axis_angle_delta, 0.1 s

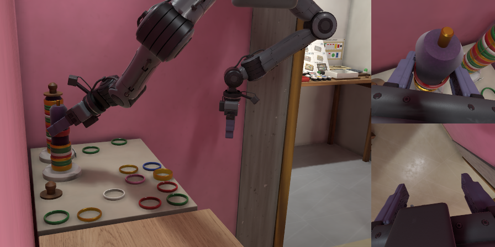R 80 -215 39, 0 0 -100, 0 -100 0, 94. L 561 225 148, 82 0 -58, 0 -100 0, 58. Base. Camera 28 1309 519, 14 -95 -29, -99 -16 3

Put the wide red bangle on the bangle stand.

right position: 0.0 0.0 0.0
left position: 0.0 0.0 -2.3; rotation: 0.82 0.51 0.28 0.1; gripper: 5.4
base: 0.0 0.0 0.0
